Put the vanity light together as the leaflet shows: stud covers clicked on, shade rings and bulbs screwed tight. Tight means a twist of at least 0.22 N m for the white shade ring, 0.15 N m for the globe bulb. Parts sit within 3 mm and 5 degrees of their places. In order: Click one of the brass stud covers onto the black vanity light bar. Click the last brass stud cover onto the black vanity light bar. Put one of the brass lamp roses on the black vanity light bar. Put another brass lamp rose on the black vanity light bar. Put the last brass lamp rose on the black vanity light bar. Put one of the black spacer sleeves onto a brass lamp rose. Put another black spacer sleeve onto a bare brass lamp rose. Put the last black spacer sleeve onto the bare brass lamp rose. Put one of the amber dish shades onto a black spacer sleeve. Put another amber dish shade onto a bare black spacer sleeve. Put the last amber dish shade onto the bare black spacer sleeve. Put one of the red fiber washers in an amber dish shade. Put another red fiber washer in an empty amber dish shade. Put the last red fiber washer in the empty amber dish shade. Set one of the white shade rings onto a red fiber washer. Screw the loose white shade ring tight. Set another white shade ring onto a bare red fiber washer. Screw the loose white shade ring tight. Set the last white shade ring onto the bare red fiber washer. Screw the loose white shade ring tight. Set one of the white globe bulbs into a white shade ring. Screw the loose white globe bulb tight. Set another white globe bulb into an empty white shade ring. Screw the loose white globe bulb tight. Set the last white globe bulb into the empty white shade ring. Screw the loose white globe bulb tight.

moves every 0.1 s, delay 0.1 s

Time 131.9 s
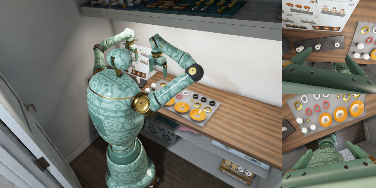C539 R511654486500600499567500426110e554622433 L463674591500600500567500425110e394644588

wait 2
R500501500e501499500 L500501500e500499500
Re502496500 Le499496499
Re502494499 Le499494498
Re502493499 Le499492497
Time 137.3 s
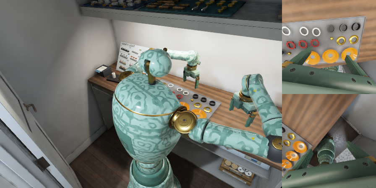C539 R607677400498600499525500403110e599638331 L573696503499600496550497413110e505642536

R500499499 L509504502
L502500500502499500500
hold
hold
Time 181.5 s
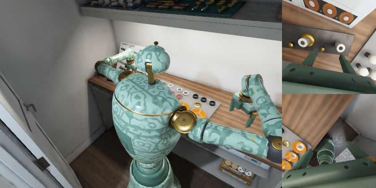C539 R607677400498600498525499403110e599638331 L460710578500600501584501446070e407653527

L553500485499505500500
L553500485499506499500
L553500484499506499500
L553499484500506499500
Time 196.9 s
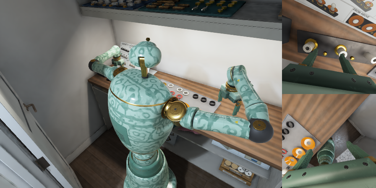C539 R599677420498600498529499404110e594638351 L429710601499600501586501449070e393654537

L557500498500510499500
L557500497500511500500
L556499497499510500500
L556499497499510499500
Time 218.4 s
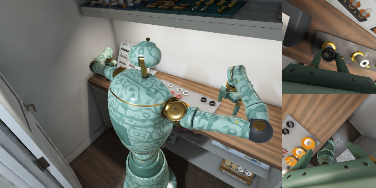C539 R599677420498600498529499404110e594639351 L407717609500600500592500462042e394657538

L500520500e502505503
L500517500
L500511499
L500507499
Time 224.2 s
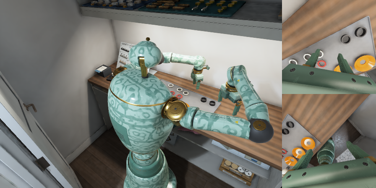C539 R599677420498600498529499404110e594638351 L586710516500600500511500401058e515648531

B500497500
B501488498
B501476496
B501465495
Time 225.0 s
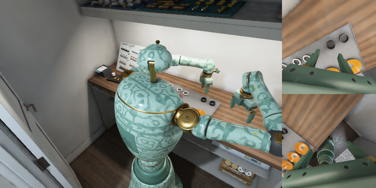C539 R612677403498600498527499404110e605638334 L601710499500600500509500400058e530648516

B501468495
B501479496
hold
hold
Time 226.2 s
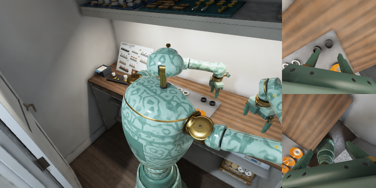C539 R621677391498600499525499403110e613638321 L611711487500600500507500400058e541648504

L502529502
L501526501
L500518500
L500510500
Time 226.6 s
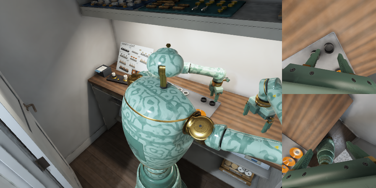C539 R621677391498600498525499403110e613638321 L612722487500600500506500400058e542655502

L500505500
hold
hold
hold
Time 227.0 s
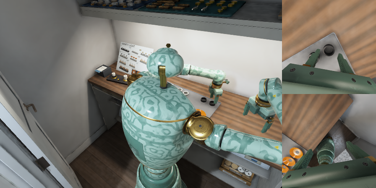C539 R621677391498600499525499403110e613638321 L612725487500600500506500400058e542657501

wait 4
L500499499
hold
hold
hold
L499503500500500500497
L499508500
L498515500
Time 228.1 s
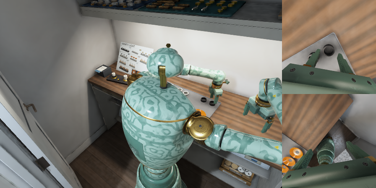C539 R621677391498600499525499403110e613638321 L612726487500600500506500400055e542657501

L498519499
L499515500
L500509500
L500505499
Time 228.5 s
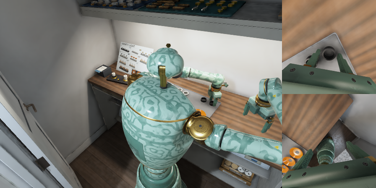C539 R621677391498600498525499403110e613638321 L612732488500600500506500400055e542661500

L500502499
hold
L500500500500500500484
hold
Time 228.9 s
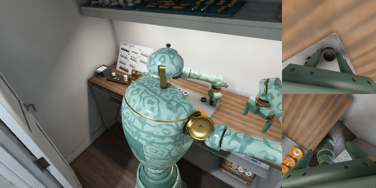C539 R621677391498600499525499403110e613638321 L612734487500600500506500400055e542662500

hold
hold
hold
L499499500500500500496
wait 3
L500494499
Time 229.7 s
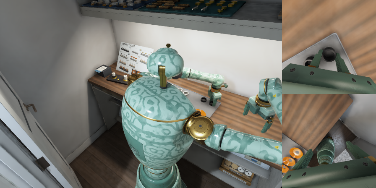C539 R621677391498600499525499403110e613638321 L612734488500600500506500400042e542662500

L499486499
L494476501500498500500
L487469503500496500500
L477469504500495500500e475475520
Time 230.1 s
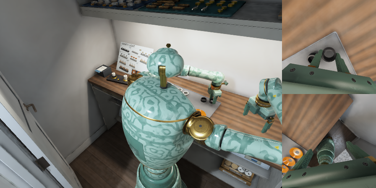C539 R621677391498600499525499403110e613638321 L611726488500600500508500400042e541659502

L469473506499494500500
L462478508499494501500
L458482509499493501500
L455486509499493501500
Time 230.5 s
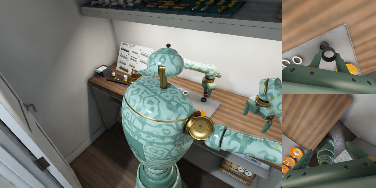C539 R621677391498600499525499403110e613638321 L599716496501600500516500401042e532649515

L453489509499493501500
L452491510499492501500
L450493511499492501500
L449494510499492501500
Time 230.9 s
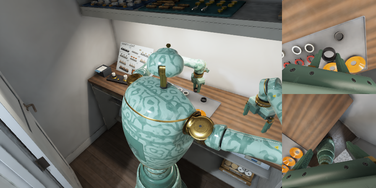C539 R621677391498600499525499403110e613639321 L583711506501600500527500404042e516644528

L449495511500491501500
L448497511500491501500
L448498511499491501500
L447498511499490501500
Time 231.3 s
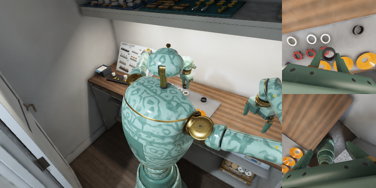C539 R621677391498600499525499403110e613639321 L564709518501600500539500408042e496642536

L446499511499490500500
L446499511500490500500
L445500512500490501500
L445500512499490501500
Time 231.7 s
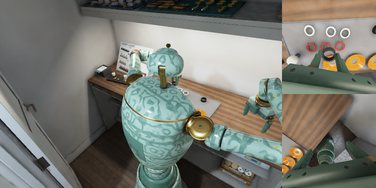C539 R621677391498600499525499403110e613639321 L544708531501600500552500415042e474643539

L445501512499490500500
L445501512500490500500
L445500512500490501500
L446500512500491501500
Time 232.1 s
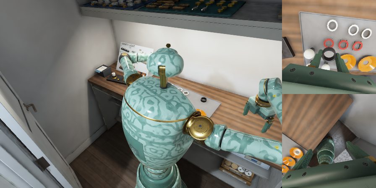C539 R621677391498600499525499403110e613639321 L524709544501600500564499423042e454646536

L447500512500491500500
L446500512500491500500
L446500513500491501500
L446501513500491501500
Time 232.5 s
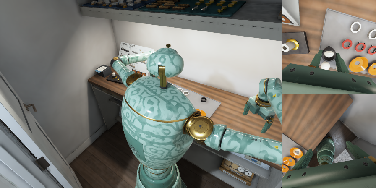C539 R621677391498600499525499403110e613639321 L504708556501600500574499433042e438650529

L447501513500491500500
L446500512500492500500
L447501512500493501500
L452503511501493501500e494505488
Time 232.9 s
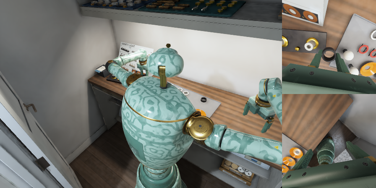C539 R621677391498600499525499403110e613638321 L484709569501600499582499442042e428652523

L459506510501494500500e496505492
L474509507500496500500e499503496
L487511503e501501499
L496508501501499501500
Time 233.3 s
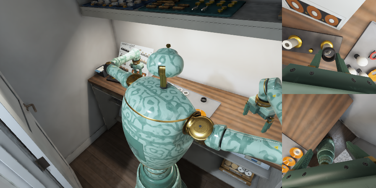C539 R621676391498600499525499403110e613639321 L471712577500600499586499448042e425654521

L499504500
hold
hold
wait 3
L498499499
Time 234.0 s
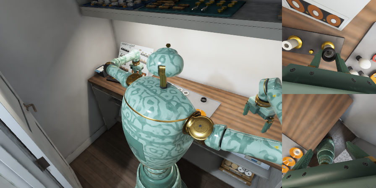C539 R621677391498600498525499403110e613638321 L470714578500600500586500449042e425654521

L497499497
L497500497
L499501499
L500501500
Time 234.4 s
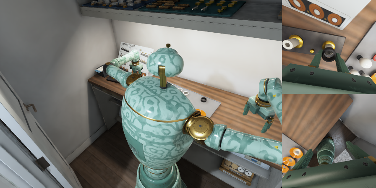C539 R621677391498600499525499403110e613638321 L469714577500600500586500449042e424654520

hold
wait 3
L500503499
L499507499
L499510499
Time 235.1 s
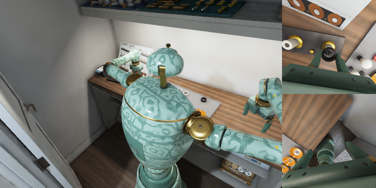C539 R621677391498600498525499403110e613638321 L469714577500600500586500449042e424654520

L500511500
L500516500
L500520500
L500517499
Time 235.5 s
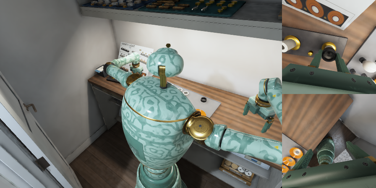C539 R621677391498600499525499403110e613638321 L469720577500600500586500449042e425654520

L500512500
L500506499
L500503499
hold
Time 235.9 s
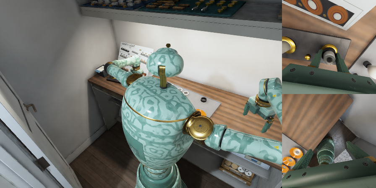C539 R621677391498600499525499403110e613638321 L469726577500600500586500449042e426654521

hold
hold
L500499500500500500512
hold
hold
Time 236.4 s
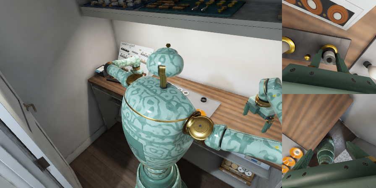C539 R621677391498600498525499403110e613638321 L469726577500600500586500449053e426654521

hold
L500497500
L499491500
L500482499
L500473499
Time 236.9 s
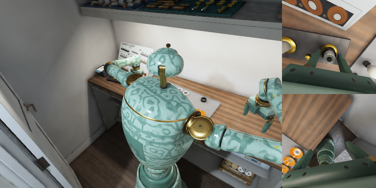C539 R621677391498600498525499403110e613638321 L469724577500600501586500449054e425654521

L506471498499501500504
L517476496499502500500
L530483494500503500500
L540490491500504500500
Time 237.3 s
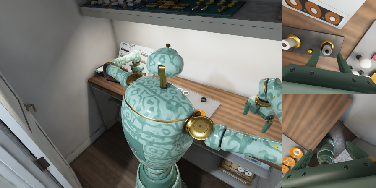C539 R621677391498600498525499403110e613638321 L472714575500600500585500448054e425653520

L548495489499504500500
L551497489499504500500
L553499489500505500500
L553499489500505500500
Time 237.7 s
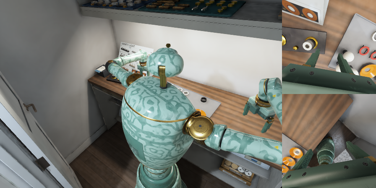C539 R621677391498600498525499403110e613638321 L489711565500600500582500443058e429652524

L553499489500505500500
L553499489499506500500e522492526
L552499489499506500500e526490527
L552499489500506500500e529490526
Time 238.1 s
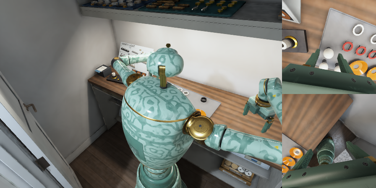C539 R621677391498600498525499403110e613638321 L509711553499600500577501437058e440649531

L553500489500506499500e531492525
L552499489500505499500e534492524
L552499490500505500500
L552499490500506500500
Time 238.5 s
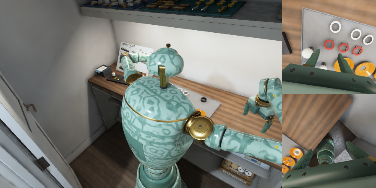C539 R621677391498600498525499403110e613638322 L529711541500600500572500430058e457645537

L553499489500506499500
L553499489501506499500
L553499490501506499500
L553499490500505500500
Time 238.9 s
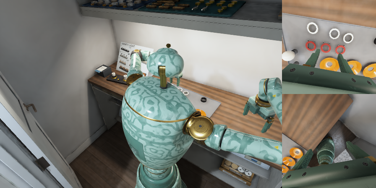C539 R621677391498600498525499403110e613638322 L550711529500600500565500424058e478643539

L553499490500505500500
L553500490500506499500
L553502491501506499500
L553503491501505499500
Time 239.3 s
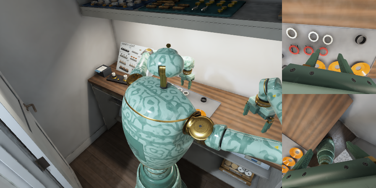C539 R621677391498600498525499403110e613638322 L570711517499600500559500419058e500642534

L553506491501505499500
L553510490500505499500
L547516491500504499500
L538521493501503499500
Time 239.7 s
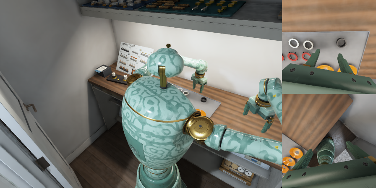C539 R621677391498600498525499403110e613638322 L590714505499600500553500415058e521645524

L525522496501503499500
L511518499
L502513501
L500507501
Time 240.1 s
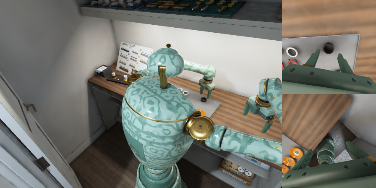C539 R621677391498600498525499403110e613639322 L600723499499600500549501413058e531652516

L500502501
hold
hold
L499500500
hold
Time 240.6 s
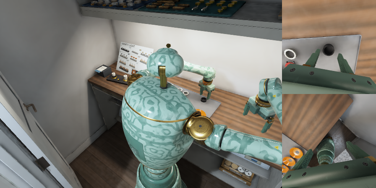C539 R621677391498600499525499403110e613639321 L600725499500600500549500413058e531653516

hold
hold
L499503500500500500497
L499508500500501500497
L499515500
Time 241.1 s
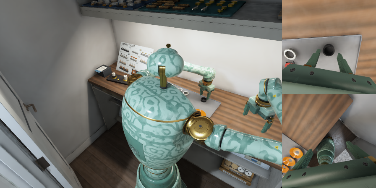C539 R621677391498600499525499403110e613639321 L600726500500600500549500413055e531653516

L499518500
L499515500
L499510499
L500505500
